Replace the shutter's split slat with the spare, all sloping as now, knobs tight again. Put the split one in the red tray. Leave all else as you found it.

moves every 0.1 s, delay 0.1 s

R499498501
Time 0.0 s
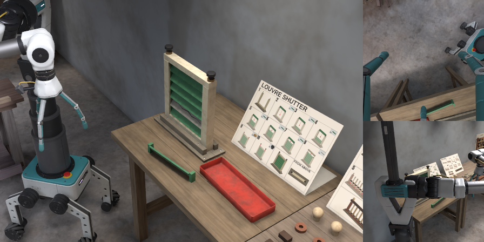C535 R398723556500600500524500597175t500404700i583548700m417548700e307665564

R499496501
R499491502e498490501
R499484502e498480501
R499476502e497471501
R499469502e498467501
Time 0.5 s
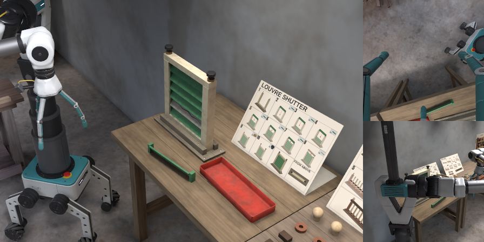C535 R398721556500600500524500597175t500404700i583548700m417548700e307663564

R500465501e498467500
R500466501e499467500
R500467502e498467500
R499467502e498468501
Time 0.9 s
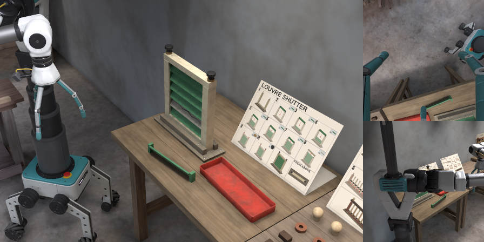C535 R398711556500600500525500597175t500404700i583548700m417548700e307652564

R499472502e498471501
R499475501e498474501
R500477502e498475500
R500475502e498472500
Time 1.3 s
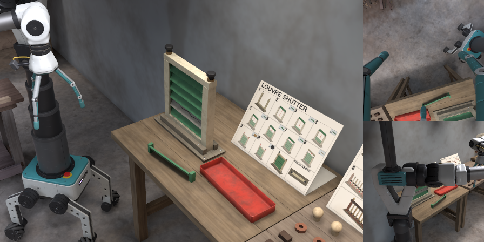C535 R398702556500600500524500597175t500404700i583548700m417548700e307643564

R500472502e498469501
R500473502e498470501
R499475501e498471501
R500476501e498471501
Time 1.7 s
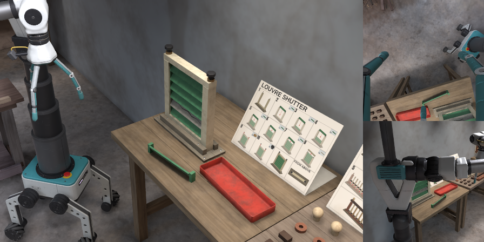C535 R398694556500600500524500597175t500404700i583548700m417548700e307634564

R499480501e497469501
R499486502e496474502
hold
hold
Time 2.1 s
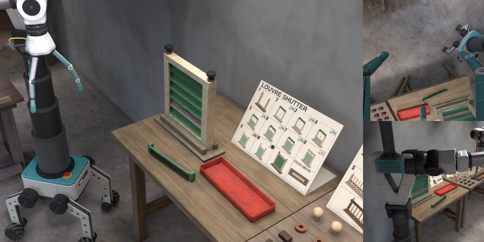C535 R398687556500600500525500597175t500404700i583548700m417548700e307624565

hold
hold
hold
R500493502
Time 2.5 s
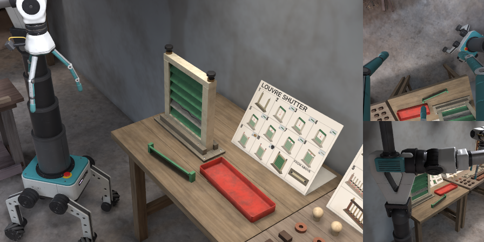C535 R398687556500600500524500597175t500404700i583548700m417548700e306623565

R500488502
R500484502
R499484502
R499488501
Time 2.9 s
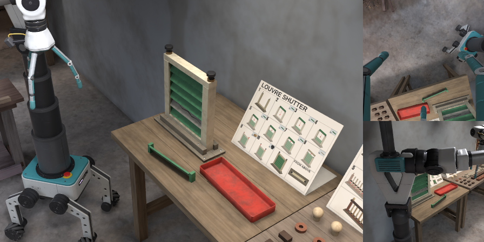C535 R398684556500600500524500597175t500404700i583548700m417548700e307624565

R499493501
hold
hold
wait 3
R499497503
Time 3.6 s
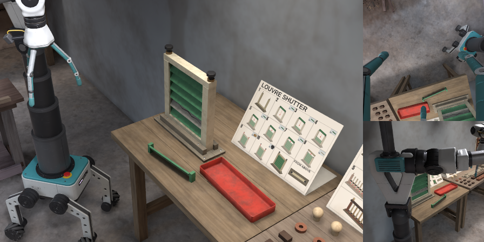C535 R398682556500600500524500597175t500404700i583548700m417548700e307624564

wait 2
R499497503
hold
R500498502
hold
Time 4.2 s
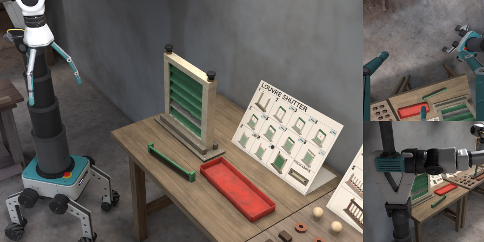C535 R398681557500600500524500597175t500404700i583548700m417548700e307624565

B500499501
B500496504
B500492509
B501486514
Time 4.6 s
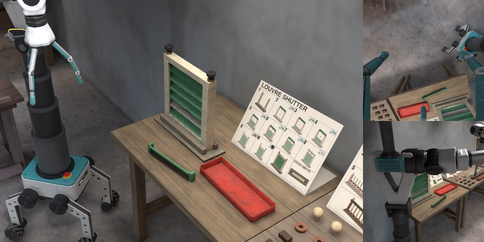C535 R399681557500600500524500597175t500404700i583548700m417548700e308624564

B501481520
B502475526
B502471531
B502466535
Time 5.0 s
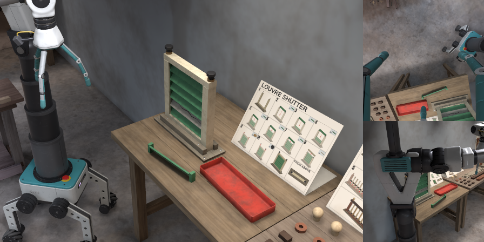C535 R407681552500600500517500598175t500404700i583548700m417548700e315624555

B503463540
B504458544
B504455548
B504451553
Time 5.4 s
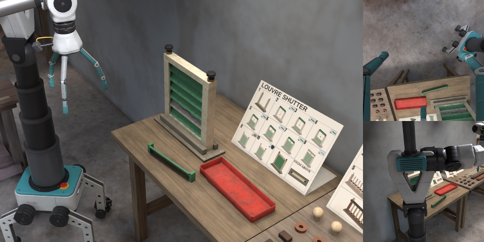C535 R423681544500600500505500600175t500404700i583548700m417548700e330624537

B505448556
B505444559
B505442562
B506440564
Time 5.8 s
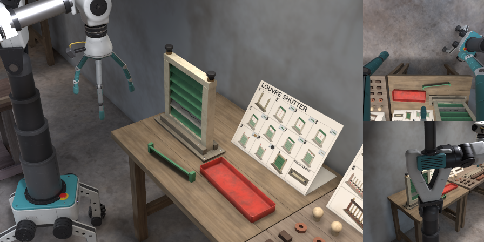C535 R446681538500600500488500599175t500404700i583548700m417548700e356624516

B506439565
B506437567
B506436568
B507436569
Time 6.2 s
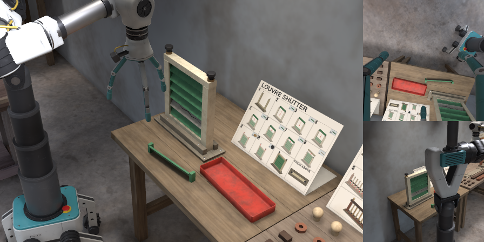C535 R474681536500600500469500595175t500404700i583548700m417548700e389624496

B507436569
B507436568
B506436567
B506438566
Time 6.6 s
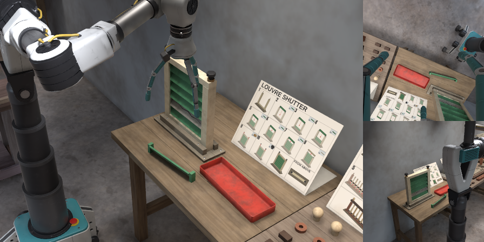C535 R504681539500600500450500587175t500404700i583548700m417548700e429624483

B506440565
B506442563
B505444560
B505446557
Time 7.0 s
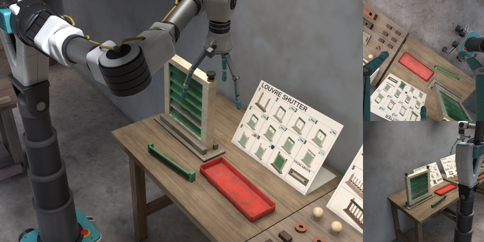C535 R530681548500600500434500575175t500404700i583548700m417548700e467624479

B505449554
B504453550
B503457546
B503461541
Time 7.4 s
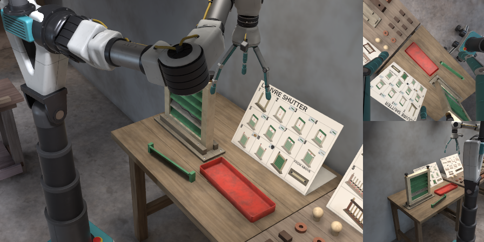C535 R550681559500600500423500564175t500404700i583548700m417548700e500624481

B503466537
B502470532
B502474527
B501479522
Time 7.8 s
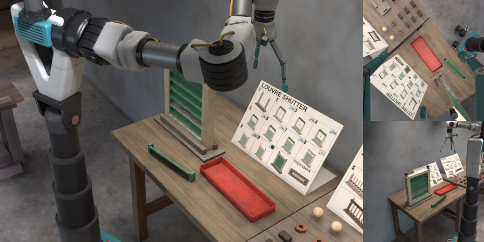C535 R562681568500600500417500556175t500404700i583548700m417548700e522624485

B501485517
B500490512
B500495506
hold
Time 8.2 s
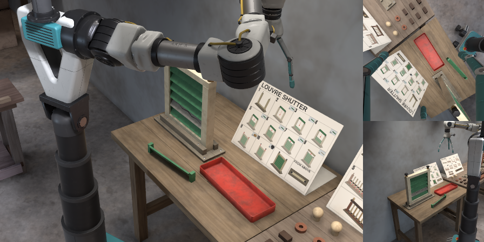C535 R567681572500600500415500552175t500404700i583548700m417548700e532624488

hold
hold
hold
hold
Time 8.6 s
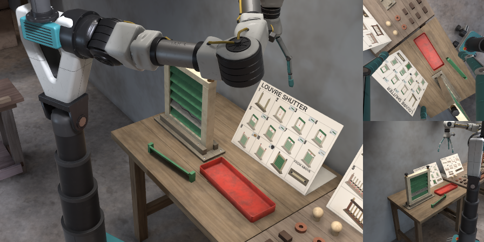C535 R566681572500600500414500552175t500404700i583548700m417548700e533624488

hold
R499499500500501500500
R498499501500502500500
R497501503501504501500
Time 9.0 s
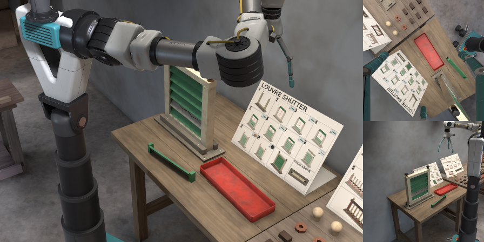C535 R566681572500600500415500552175t500404700i583548700m417548700e532624488

R496502504501507501500
R494504506501510502500e501505500
R493505508501513502500e502506502
R492506510502516503500e503509503
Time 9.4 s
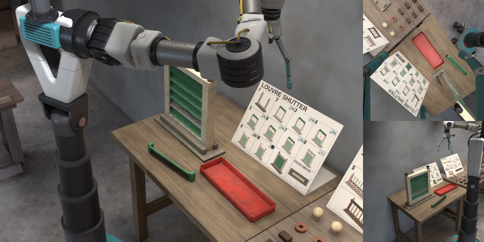C535 R566682574498600501419498559175t500404700i583548700m417548700e533625489

R491507512502518503500e503509503
R490508514502521504500e504510505
R489509517501523504500e505511507
R488509519501526505500e507511509
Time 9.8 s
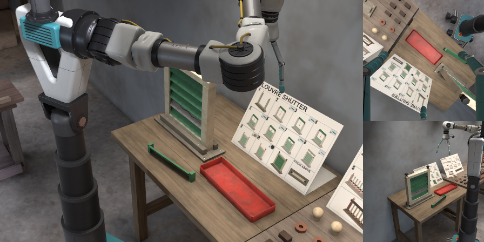C535 R563685578495600504434494575175t500404700i583548700m417548700e534628490

R487509521501527505500e507511510
R485509523501529506500
R483509524500531506500
R482508526499532507500
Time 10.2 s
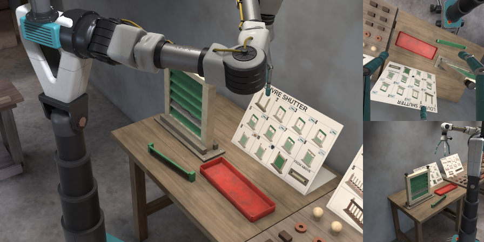C535 R559689585491599507461490592175t500404700i583548700m417548700e537633494

R481507528498533507500
R480506530498535507500
R479505531497536507500
R478503532496536507500
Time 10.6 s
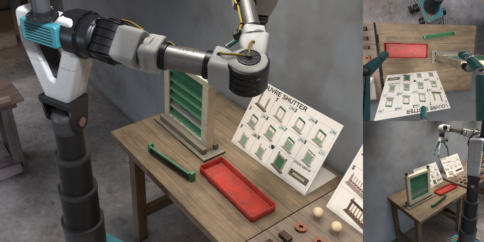C535 R553692595486599509499490600175t500404700i583548700m417548700e540638500

R477502532495537507500e509505523
R477500533494537507500e509490522
R477498532493538506500
R476497531493538505500e508487523
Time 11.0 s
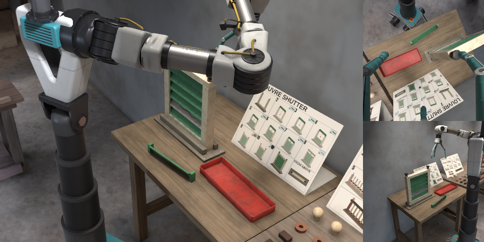C535 R546693606482598510540498591175t500404700i583548700m417548700e543641509

R476497530492538505500
R477495529492538504500e507489525
R477494528492538503500e506489525
R478493526492538502500
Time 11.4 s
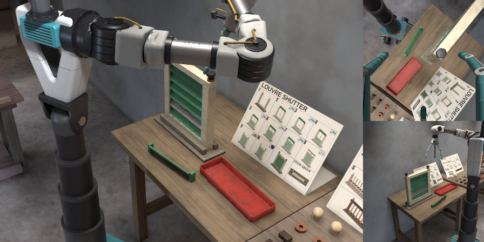C535 R539692616481598509575509566175t500404700i583548700m417548700e545638518

R479492524491538501500
R480492522491537500500
R482491521492536499500
R484491519493536498500
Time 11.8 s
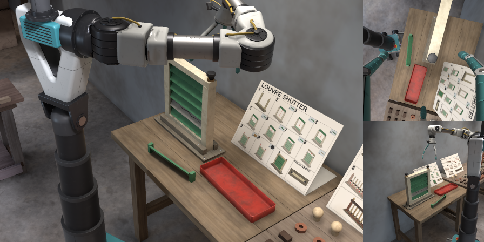C535 R532690624483598507595514527175t500404700i583548700m417548700e547635528

R485491516493535498500
R487491514493534498500e498460514
R488491513494532497500e497454513
R491490511495532496500e496454510
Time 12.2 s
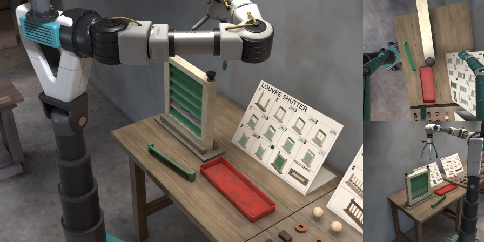C535 R528688629487599504599513489175t500404700i583548700m417548700e548633536

R492489509495531495500e496466510
R493491507496528496500e497479509
R495492507497525496500e497483509
R496492506498523496500e497485507
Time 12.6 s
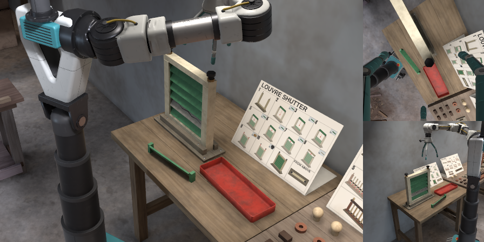C535 R526685632493600502589507455175t500404700i583548700m417548700e546620540

R496492504498520496500e497486506
R496493503498518497500e497488505
R497494502499515497500e497489504
R498495502499512497500
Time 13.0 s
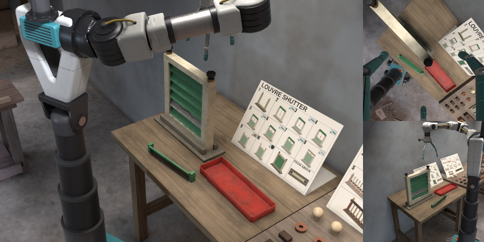C535 R526683634497600501577502436175t500404700i583548700m417548700e545615543

R498495501499509498500
R498497501499506499500
R498498501500504499500
R498498500
